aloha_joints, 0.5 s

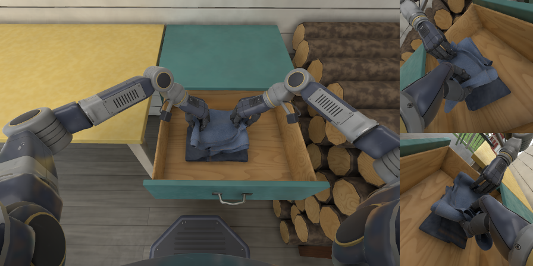R joints 51 65 -88 76 104 -69 -72, 487 -157 747, 0 8 -100, 1 100 8, 8, tips 18 38 124, 18 62 126, 3 60 125, -13 56 122, -27 55 109. L joints 27 67 -87 76 92 -62 -49, 486 12 747, 1 5 -100, 2 100 5, 4, tips 19 -41 123, 27 -60 125, 5 -59 125, -13 -54 122, -28 -55 109. Torso joints 466. Base. Head 0 58. Camera 103 -1 1313, 53 0 -85, 0 -100 0
[0.479, 1.166, -1.521, 1.334, 1.601, -1.089, -0.857, 0.04, 0.019, -0.041, 0.123, 0.027, -0.060, 0.125, 0.005, -0.059, 0.125, -0.013, -0.054, 0.122, -0.028, -0.055, 0.109, 0.888, 1.135, -1.536, 1.335, 1.817, -1.212, -1.255, 0.08, 0.018, 0.038, 0.124, 0.018, 0.062, 0.126, 0.003, 0.060, 0.125, -0.013, 0.056, 0.122, -0.027, 0.055, 0.109, 0.466, 0.000, 0.000, 0.000, 0.000, 1.012]

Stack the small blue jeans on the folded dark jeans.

[0.494, 1.099, -1.525, 1.298, 1.596, -1.057, -0.930, 0.00, 0.021, -0.079, 0.100, 0.019, -0.036, 0.115, 0.005, -0.046, 0.119, -0.012, -0.053, 0.121, -0.028, -0.054, 0.109, 0.901, 1.061, -1.530, 1.274, 1.826, -1.207, -1.347, 0.00, 0.022, 0.078, 0.100, 0.020, 0.035, 0.114, 0.004, 0.047, 0.119, -0.013, 0.054, 0.121, -0.028, 0.055, 0.109, 0.466, 0.000, 0.000, 0.000, -0.002, 1.011]
